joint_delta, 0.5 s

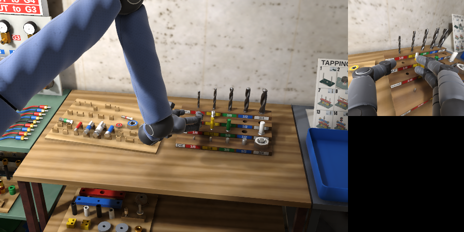R joints -5 121 -92 116 48 -65 -132, 173 -1072 111, 27 -93 -24, -96 -28 0, 48, tips 0 -36 177, 15 35 178, -15 35 178. Torso joints 662. Base. Camera -827 -118 967, 64 -56 -53, -66 -75 1

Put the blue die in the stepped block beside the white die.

R519607557526278773628501t500500500i500500500m500500500 B500500500
